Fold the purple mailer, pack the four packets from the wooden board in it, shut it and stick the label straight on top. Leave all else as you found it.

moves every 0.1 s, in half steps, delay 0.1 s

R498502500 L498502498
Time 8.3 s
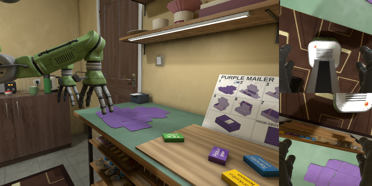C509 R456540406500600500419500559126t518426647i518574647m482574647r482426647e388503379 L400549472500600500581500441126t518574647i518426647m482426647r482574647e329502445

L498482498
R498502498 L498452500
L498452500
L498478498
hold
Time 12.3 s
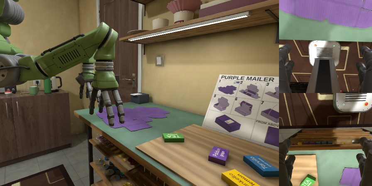C509 R472540380500600500437500578126t518426647i518574647m482574647r482426647e400505371 L434541457500600500563500422126t518574647i518426647m482426647r482574647e360499450

R500540500e502530500 L500540500e502532500
R498546500e500538500 L500546500e502538500
R498544500e500538500 L498544500e502538500
R496534501e502528500 L496534501e502530500
R496518501
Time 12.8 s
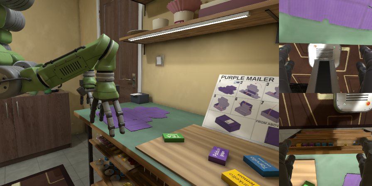C509 R472550380500600500437500578126t518426647i518574647m482574647r482426647e400515371 L434551457500600500563500422126t518574647i518426647m482426647r482574647e360509450

L498506498
hold
hold
L498502500
R504502497498496498500t500502500i500498500m500498500r500502500 L499502508502498500500t500498500i500502500m500502500r500498500
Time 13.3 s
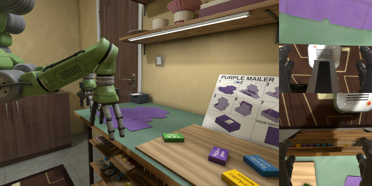C509 R472551380500600500437500578126t518426647i518574647m482574647r482426647e400516371 L434552457500600500563500422126t518574647i518426647m482426647r482574647e360509450

R542496486478474487500t500508500i500492500m500492500r500508500e520492501 L510496557513484494500t500492500i500508500m500508500r500492500
R589488473456448472500t500512500i500488500m500488500r500512500e535498505 L520490616528468486500t500488500i500512500m500512500r500488500e507496505
R617476482444436463500t500510500i500489500m500489500r500511500e523498503 L521484649536460483500t500489500i500511500m500511500r500489500e512508516
R627464499440432462500t500508500i500489500m500489500r500511500 L518480655538460483500t500492500i500511500m500511500r500489500
R632450520440432460500t500506500i500489500m500489500r500511500 L507476654540460480500t500495500i500511500m500511500r500489500
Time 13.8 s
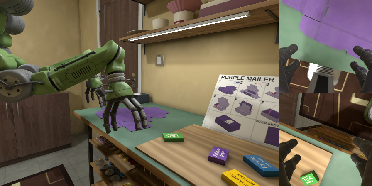C509 R497546375530590469415540535103t518440647i518559647m482559647r482441647e408516373 L439549487507597524582508444102t518559647i518441647m482441647r482559647e363511454

R632440536440434458500t500505500i500489500m500489500r500511500 L499470654539460478500t500495500i500511500m500511500r500489500
R625434557440434458500t500506500i500489500m500489500r500511500 L491466651541464478500t500494500i500511500m500511500r500489500
R618426579437434456500t500507500i500489500m500489500r500511500 L484462650543466478500t500493500i500511500m500511500r500489500
R606420596437436456500t500508500i500489500m500489500r500511500 L478456646545466478500t500492500i500511500m500511500r500489500
R594418612439438454500t500509500i500489500m500489500r500511500 L476450645547468475500t500492500i500512500m500512500r500488500
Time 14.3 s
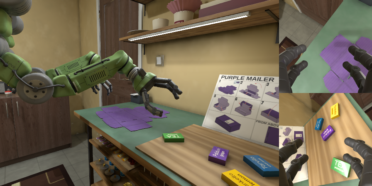C509 R532526392579548461439565455075t518451647i518542647m482542647r482458647e418518379 L437538530510579560597504478075t518549647i518458647m482458647r482542647e365515459

R578418624437438454500t500509500i500488500m500488500r500512500 L475442641550474471500t500491500i500512500m500512500r500488500
R563416631435440453500t500509500i500490500m500490500r500510500 L479434636552480469500t500491500i500510500m500510500r500490500
R545420633435442451500t500510500i500494500m500494500r500506500 L491420626558490466500t500491500i500505500m500505500r500495500
R529424635433444451500t500512499i500497499m500497499r500503499 L511406610565500461500t500488500i500504500m500504500r500496500
R509432638433446451500t500503499i500493498m500493498r500507498 L548400570565520457500t500497500i500506499m500506499r500494499
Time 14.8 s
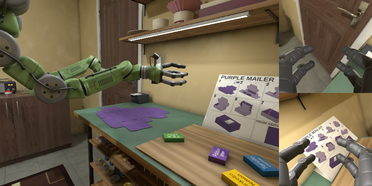C509 R549502429600494498500532405046t518467647i518529647m482529647r482471647e424520385 L435517567517536592598481489048t518534647i518471647m482471647r482529647e365519465

R491442639433448451500t500511497i500480494m500480494r500520494 L584402525559540459500t500488497i500520494m500520494r500480494
R471454637431448451500t500503500i500501500m500501500r500499500 L608416477548556465500t500496500i500499500m500499500r500501500
R455466629433450453500t500509499i500494499m500494499r500506499 L614434446537564473500i500494501m500494501r500506501
R460484590453462464500t500498502i500510503m500510503r500490503 L580458449524548483500
R474498544473478482500t500498501 L538484466511528492500e498488500
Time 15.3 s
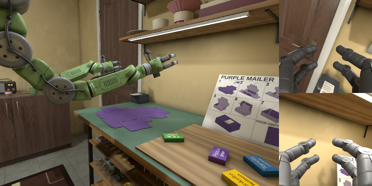C509 R542489464582470549540468414029t518475646i518521645m482521645r482479645e429523389 L461496563559492580574468442038t518528647i518474646m482474646r482527646e365521466

R483502523484488488500 L521496475504518497500e496480499
R484502518486492490500 L517498477504516499500e498480498
R486504518486492490500 L517500477504514499500e500480500
R486502518489492491500 L517496479504514497500e500478500
R486504518489492491500 L519500479502514500500e500474500
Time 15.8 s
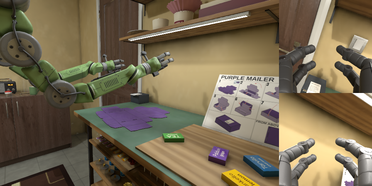C509 R538489470574470560543453423039t518472647i518527647m482527647r482473647e429525389 L467495557570489570565469431040t518528647i518472646m482472646r482528646e363517465

R486502518488492489500 L520498481502514500500e500462502
R486502518486492490500 L519500479502514500500e500446500
R486502518487492492500e505492503 L518498481502512500500e502422502
R486502516489492491500e505496503 L517496479502512500500e505400503
R482508519484490488500e506502503 L518502471502516502500e505402503
